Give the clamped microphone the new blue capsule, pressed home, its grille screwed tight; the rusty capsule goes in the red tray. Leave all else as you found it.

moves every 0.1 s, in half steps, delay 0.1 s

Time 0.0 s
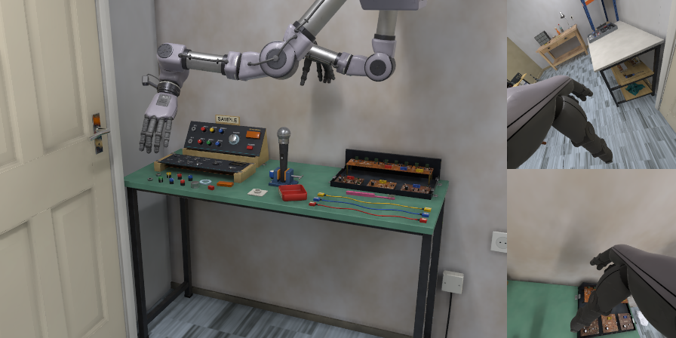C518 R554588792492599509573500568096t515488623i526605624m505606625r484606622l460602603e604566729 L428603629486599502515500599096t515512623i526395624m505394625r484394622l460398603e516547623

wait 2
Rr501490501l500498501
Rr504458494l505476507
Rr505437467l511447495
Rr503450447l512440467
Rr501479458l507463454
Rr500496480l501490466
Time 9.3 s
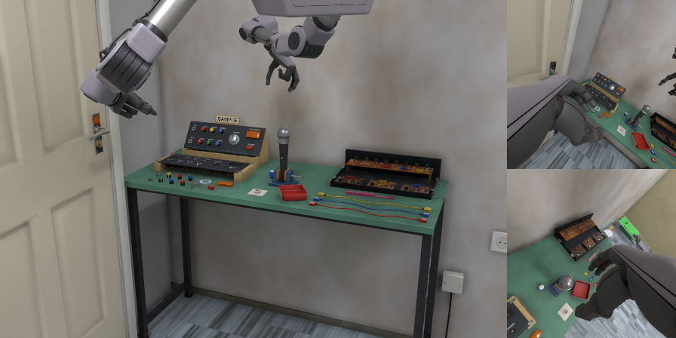C518 R521587761474597503596526488069t515505625i524588626m505589625r489540566l473538560e538542687 L419589666573557538546500411039t515480624i523426625m505426625r489460566l473462560e430541555

hold
R500504500 L500502500
R500514500e500512500 L500512500e500514500
R500528500e500528500 L500528500e500530500
R502540499e500540500 L501542502e501542502
R500550500e500542500 L500550500e506548504
R500552500e500542500 L500552500e505548502
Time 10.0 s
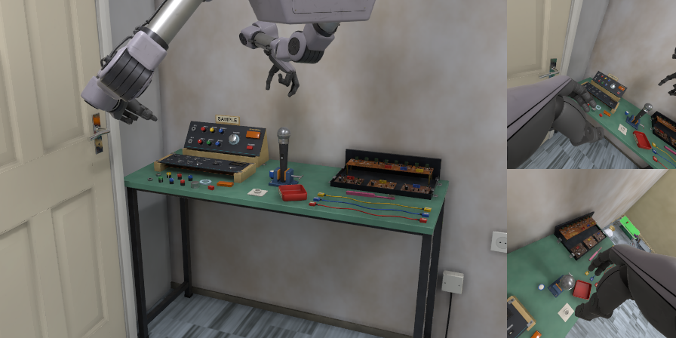C518 R521593761474597503596526488069t515505625i524588626m505589625r489540566l473538560e538549687 L419596666573557538546500411039t515480624i523426625m505426625r489460566l473462560e431549556

R500546500e500542500 L500544500e503544501
R500538500e500540500 L500540500e499540498
R500538500e500540500 L500538500e499540498
R500540500e500542500 L500540500e499540498
R500540500e500540500 L500540500e499540498
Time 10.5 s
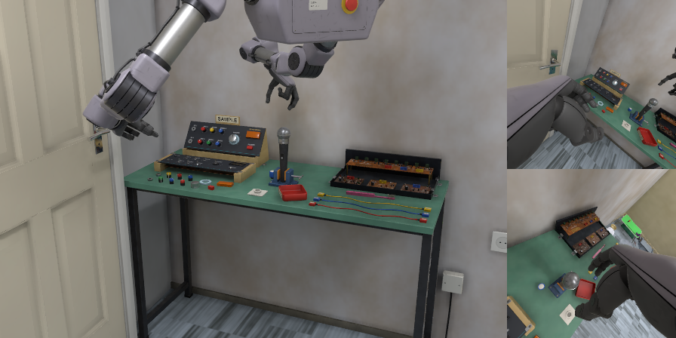C518 R521606761474597503596526488069t515505625i524588626m505589625r489540566l473538560e538560687 L419608666573557538546500411039t515480624i523426625m505426625r489460566l473462560e431560556

R500540500e500542500 L500542500e500542500
R500540500e500542500 L500540500e499540498
R500538500e500542500 L500538500e497538499
R500532500e498542501 L500532500e494536496
R500520500e498528501 L500520500e493522494
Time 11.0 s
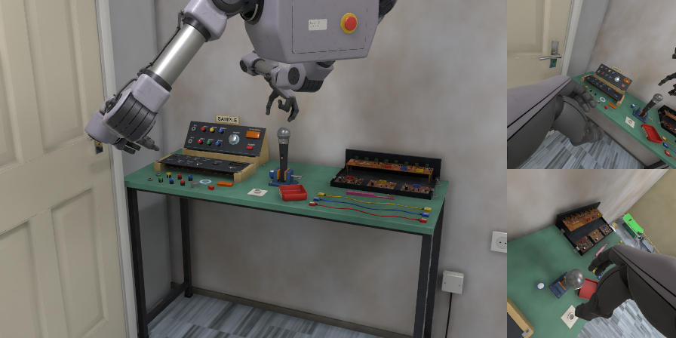C518 R521616761474597503596526488069t515505625i524588626m505589625r489540566l473538560e538571687 L419618666573557538546500411039t515480624i523426625m505426625r489460566l473462560e431571555

hold
hold
R500500500
hold
L500500500
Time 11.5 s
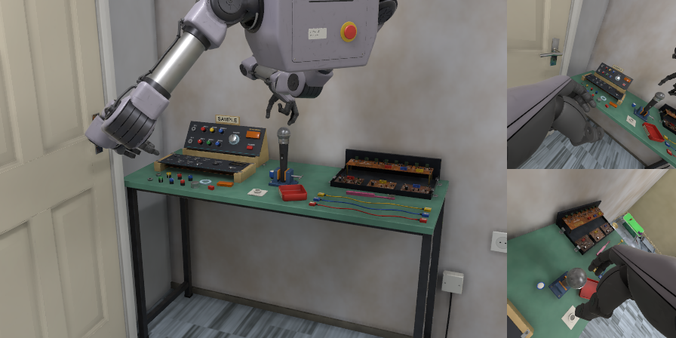C518 R521618761474597503596526488069t515505625i524588626m505589625r489540566l473538560e538573687 L419620666573557538546500411039t515480624i523426625m505426625r489460566l473462560e430572555

R503504501500502500500
R506510504500508500500
R511524506500518500500
R516540511500528500500
R518550512500536500500t500502500i500497500m500497500
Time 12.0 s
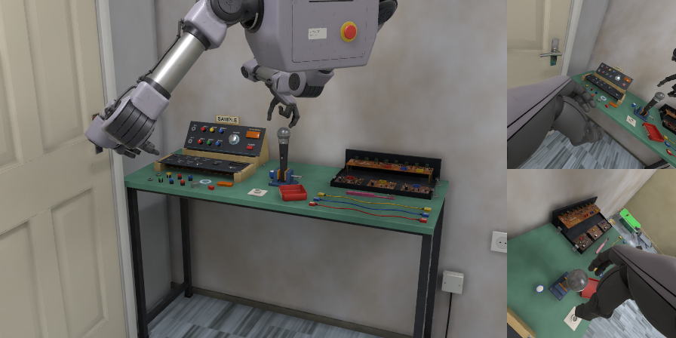C518 R523623763475597506594526476069t515505625i524588626m505589625r489540566l473538560e539572689 L419620666573557538546500411039t515480624i523426625m505426625r489460566l473462560e430572555

R515554509500536500500t500504500i500495500m500495500
R508548503500530500500m500495500
R504536498500522500500t500504500i500495500m500495500
R502522499500514500500t500503500i500495500m500495500
Rt500503500i500495500m500495500
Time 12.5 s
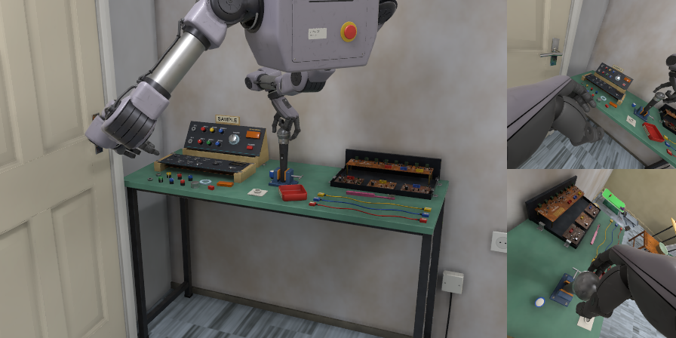C518 R525634764477597512585526454057t515510625i524581625m505581625r489540566l473538560e541569694 L419620666573557538546500411039t515480624i523426625m505426625r489460566l473462560e430572555

Rt500504500i500495500m500495500
Rt500504500i500495500m500495500
Rt500504500i500495500m500495500
Rt500499500i500495500m500495500
R500500500500488500500i500500499m500495500
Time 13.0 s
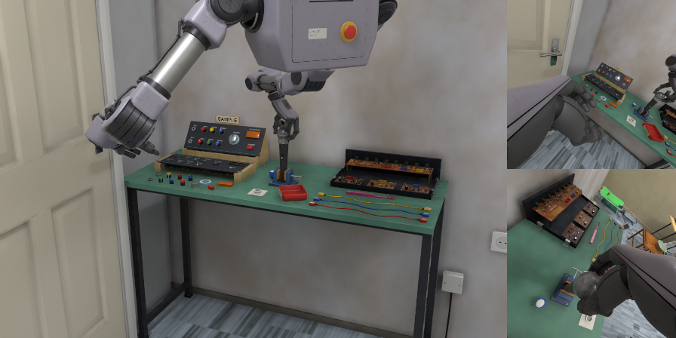C518 R525634764477597512585526454047t515513625i523575626m505574625r489540566l473538560e541569694 L419620666573557538546500411039t515480624i523426625m505426625r489460566l473462560e430572555

R501500502500462500500m500495500
R499500503500434500500t500508499i500495499m500497499r500500499
R500500504500410500500t501524496i499487498m500490496r500500497l500500498
R498500505500398500500t503538490i498480496m500483493l500500497
R497498508503392501500t502541487i498477494m500481492r500500497
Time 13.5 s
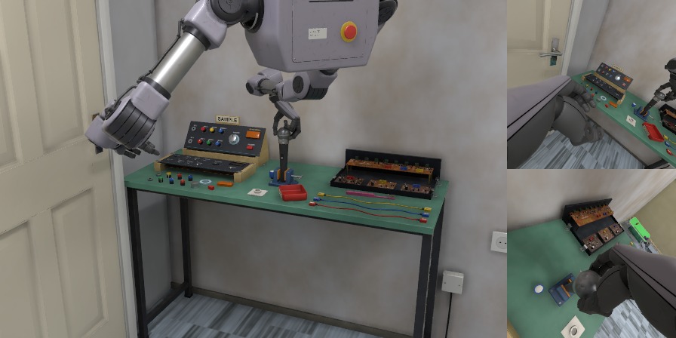C518 R525634764475597496596526513041t517517624i523575625m505571625r489540564l473538558e543576686 L419620666573557538546500411039t515480624i523426625m505426625r489460566l473462560e430572555

R497498508503390501500t501541486i498474493m500479492r500500497l500500498
R494498507501388502500r500500497l500500498
R491498504500388500500t505540486r500500497l500500498
R490498502501390502500m500478491r500501497l500500498
R489498500501388502500
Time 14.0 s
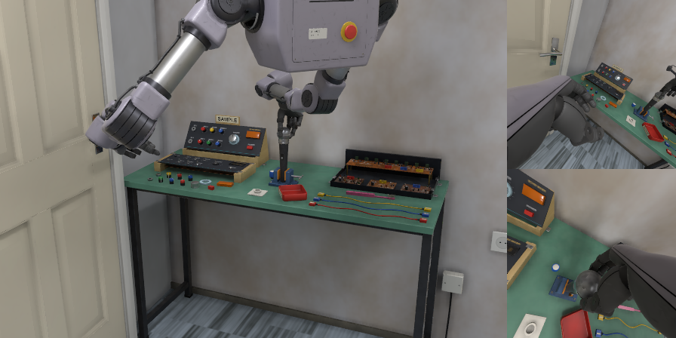C518 R526634764490597476539525588040t513518624i523575625m505572626r489540559l473538555e550585677 L420620666573557538546500411039t515480624i523426625m505426625r489460566l473462560e430572555

R488500498499392503500t507539486i498474493r500501498l500501498
R488500497499390503500
R487498495499390503500r500501498l500501498
R485500491499390503500
R487500490496390502500
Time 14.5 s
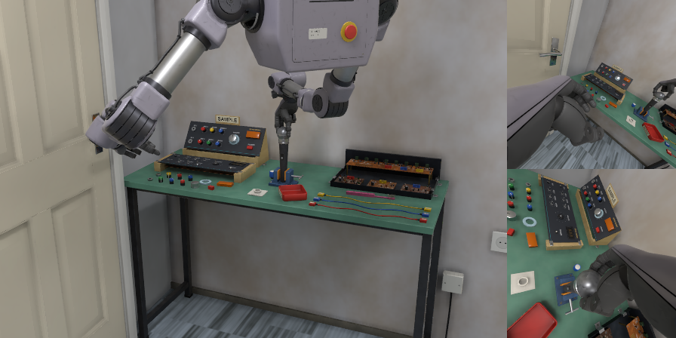C518 R526634765515597480446525580040t513518624i523575625m505572626r488542556l473539552e558586680 L420620666573557538546500411039t515480624i523426625m505426625r489460566l473462560e430572555

R488500488496392502500t508539486r500501499l500501499
R489500485496390502500
R491500484496388502500
R493500483494388501500
R496500482494388501500
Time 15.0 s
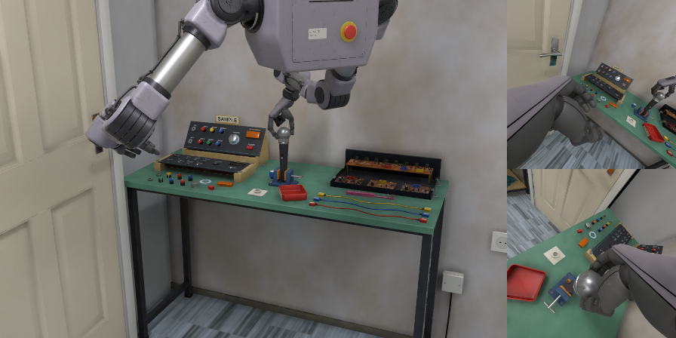C518 R525634766526596503403526498040t513517624i523574625m505571626r488543555l472540551e558579691 L419620666573557538546500411039t515480624i523426625m505426625r489460566l473462560e430572555

R499498483496390500500
R501498482496392500500t509541486
R504498483497388497500
R505498487497398497500t506525495i499487497m500488496
R506498489497416497500t500503500i500499500m500499500
